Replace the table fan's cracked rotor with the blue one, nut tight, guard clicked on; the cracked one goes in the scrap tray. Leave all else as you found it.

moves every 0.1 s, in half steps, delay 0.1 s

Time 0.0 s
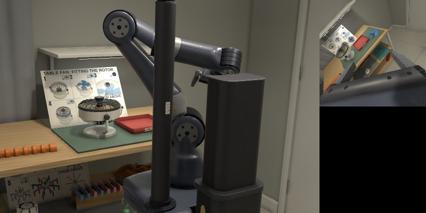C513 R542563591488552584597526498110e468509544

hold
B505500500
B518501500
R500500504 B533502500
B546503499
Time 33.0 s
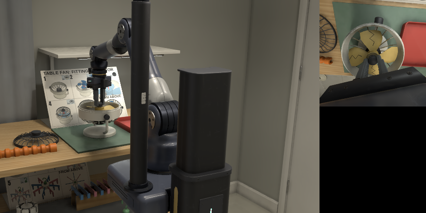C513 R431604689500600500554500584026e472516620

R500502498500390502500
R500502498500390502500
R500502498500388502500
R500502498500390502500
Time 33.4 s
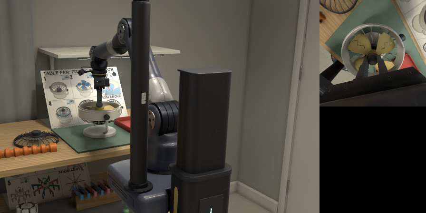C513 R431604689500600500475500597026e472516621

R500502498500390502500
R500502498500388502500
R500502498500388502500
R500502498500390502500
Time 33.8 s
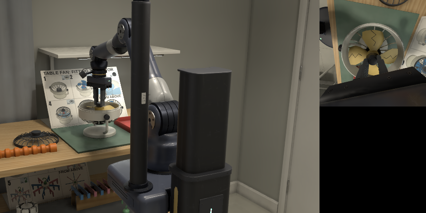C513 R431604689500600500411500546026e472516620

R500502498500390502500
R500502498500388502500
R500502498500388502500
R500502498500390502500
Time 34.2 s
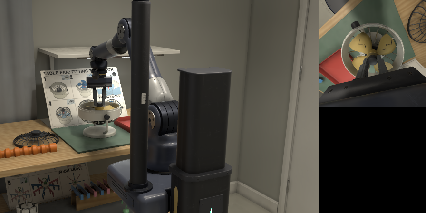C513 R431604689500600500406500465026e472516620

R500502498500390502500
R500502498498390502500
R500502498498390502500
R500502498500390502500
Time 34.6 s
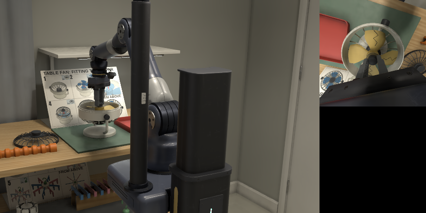C513 R431604689500600500463500407026e472516620

R500502498500390502500
R500502498498390502500
R500502498500388502500
R500502498500388502500
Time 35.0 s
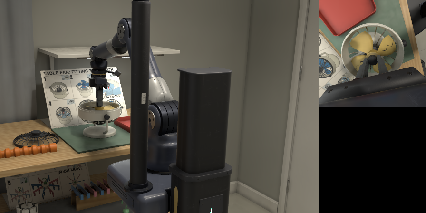C513 R431604689500600500543500410026e472516620

R500500498500388500500
R500500498500390500500
R500500498500390502500
R500498498500390502500
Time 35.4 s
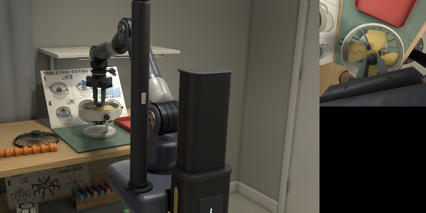C513 R431604689500600500596500473026e472516620

R500498498500398500500
R500498498500436502500
hold
R500498498500496500500
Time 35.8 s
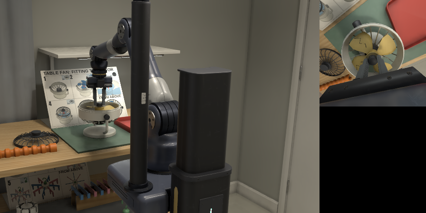C513 R431604689500600500595500531026e472516620

hold
hold
R500498498500502500514
hold
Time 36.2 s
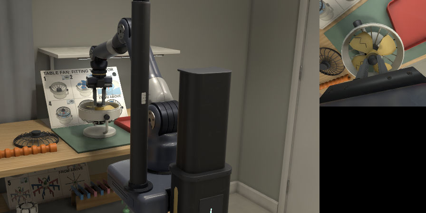C513 R431604689500600500595500532027e472516620

hold
hold
R502498500500508502500
R502498500500546502500
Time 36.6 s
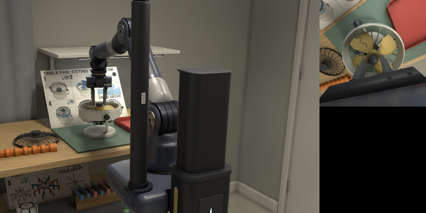C513 R430604689500600500595500531040e472516620

R502498498500588500500
R502498498498606498500
R502498498498610500500
R502500500500610500500
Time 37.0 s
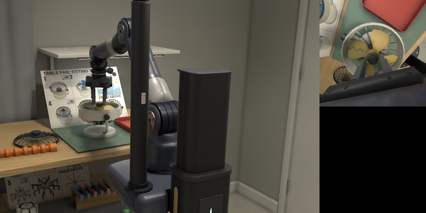C513 R430604689500600499594500467040e472516620

R502498498500610498500
R502498498500610498500
R502498498500610500500
R502498498500612500500
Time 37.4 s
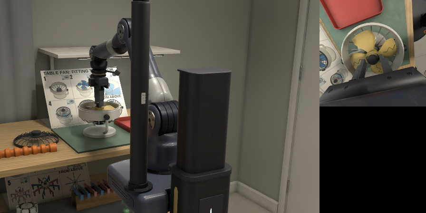C513 R430604689500600500539500408040e472516621

R502498498500610500500
R502498500500610500500
R502498500500612500500
R502500498500610498500
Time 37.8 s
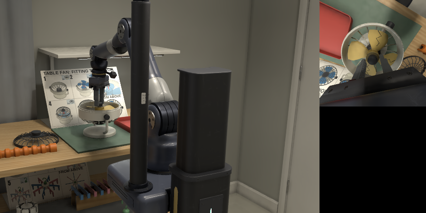C513 R430604689499600500458500409040e472516620

R502500498500610498500
R502498498500610500500
R502498498500612500500
R502498498500610500500
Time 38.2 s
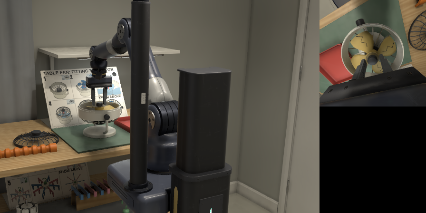C513 R431604689500600500405500470040e472516620

R500498498500610500500
R502498498500610500500
R502498500500610500500
R502498500500612500500
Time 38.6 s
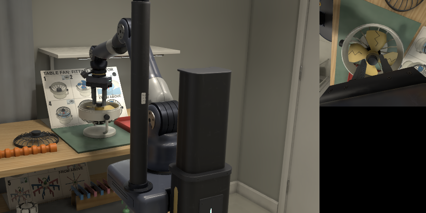C513 R431604689500600500414500551040e472516620

R502498498500610500500
R502500498500610500500
R502498498500610500500
R502498498500610500500
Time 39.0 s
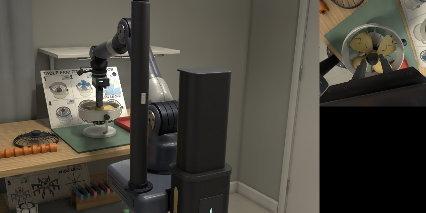C513 R430604689500600500480500598040e472516621

R502498498500610500500
R502498500500610498500
R502498500500602498500
R500500498500562500500
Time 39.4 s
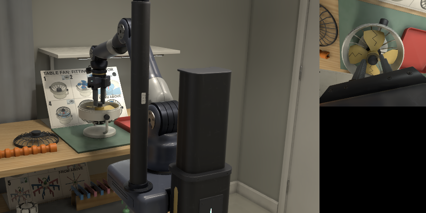C513 R431604689500600500559500581040e472516621

R502500498500522500500
R502498498
hold
R502498498500500500460
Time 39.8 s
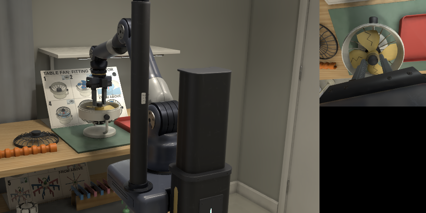C513 R431604689500600499573500569040e472516621

hold
hold
hold
R500498498502492500500
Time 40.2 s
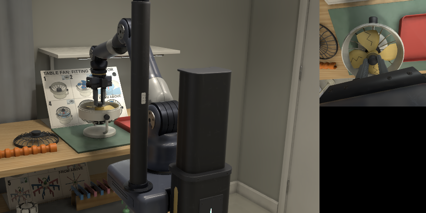C513 R431604689500600499573500568027e472516621

R500498498502454502500
R500500498500412502500
R500500498500392500500
R500502498500388502500
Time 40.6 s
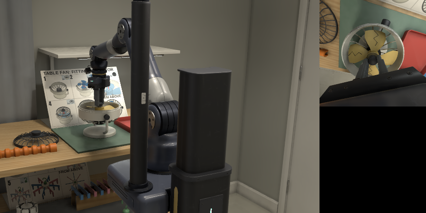C513 R431604689500600500536500593027e472516620

R500502498500390502500
R500502498500390502500
R500502498500390502500
R500502498500390502500
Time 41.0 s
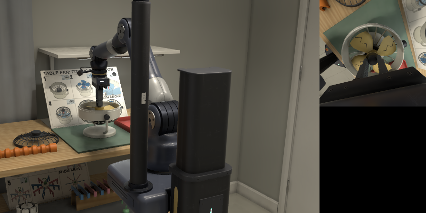C513 R431604689500600500455500589027e472516620

R500504500500390500500
R500504500500388500500
R500504500500390502500
R500504500500390502500
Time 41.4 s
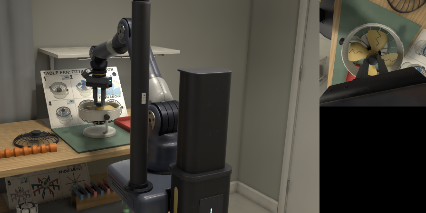C513 R431604689500600500404500527027e472516620

R500504500500388502500
R500502500500390502500
R500504500500390502500
R500504498500390502500
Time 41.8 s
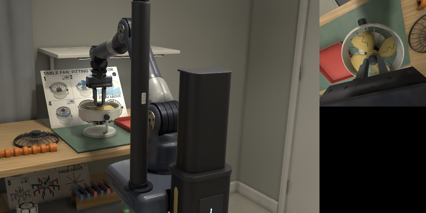C513 R431604689500600500415500447027e472516620

R500504498500390502500
R500504498498388502500
R500502498498390500500
R500502498500390502500
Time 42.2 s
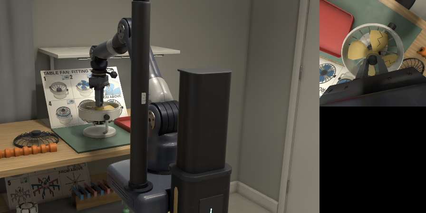C513 R431604689500600500483500401027e472516620

R500504498500390502500
R500502498500388500500
R500502498500388500500
R500502498500390502500
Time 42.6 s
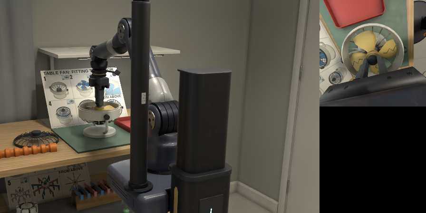C513 R431604689500600500562500421027e472516620

R500500498500390502500
R500500498500390500500
R500498498500388500500
R500498498500396502500
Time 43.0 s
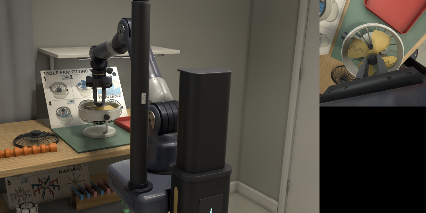C513 R431604689500600500600500493027e472516620

R500498498500436502500
R500498498500478500500
hold
hold
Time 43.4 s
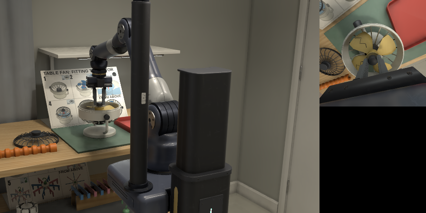C513 R431604689500600500595500532027e472516620

R500498498500502502513
hold
R502498498500500500500
hold
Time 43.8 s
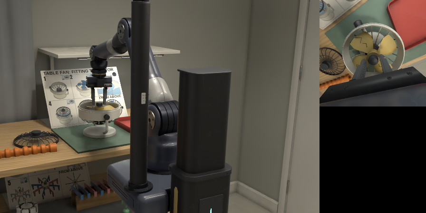C513 R430604689499600500595500532040e472516620

R502498500500526500500
R502498500500570500500
R502500498500600500500
R502500498500610500500
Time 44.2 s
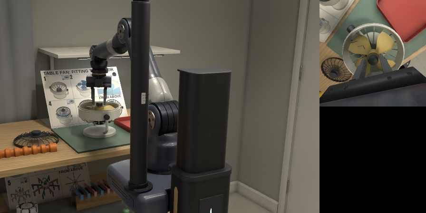C513 R430604689500600500600500498040e472516620

R502498498500610500500
R502498498498610500500
R502498498498610500500
R502498500500610498500
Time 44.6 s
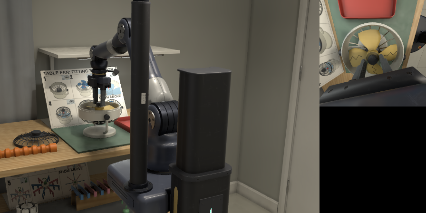C513 R430604689499600500566500425040e472516620

R502498500500610498500
R502498498500612500500
R502498498500610500500
R502498498500610500500
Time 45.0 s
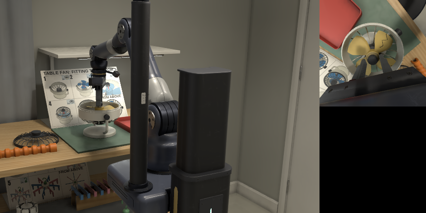C513 R431604689500600500488500401040e472516620

R502500498500610500500
R502498498500610500500
R502498498500612500500
R502498500500610500500
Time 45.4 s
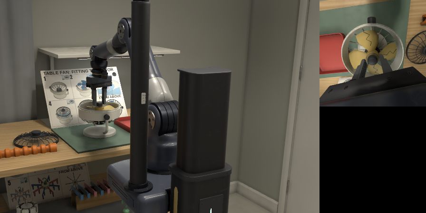C513 R431604689500600500418500443040e472516620

R502498500498608500500
R502498498498610500500
R502500498500610500500
R502500498500610498500
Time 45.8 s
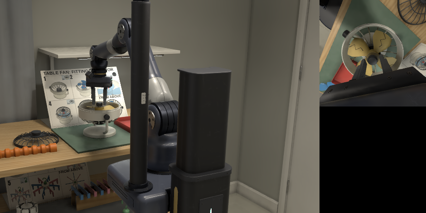C513 R431604689500600500402500521040e472516621

R502498498500612498500
R500498498500612500500
R500498498500610500500
R502498500500610500500
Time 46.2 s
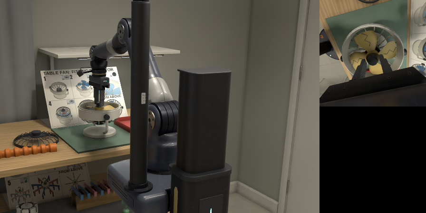C513 R430604689500600499450500587040e472516620

R502498500500610500500
R502498498500612500500
R502498498500612498500
R502498498500610498500
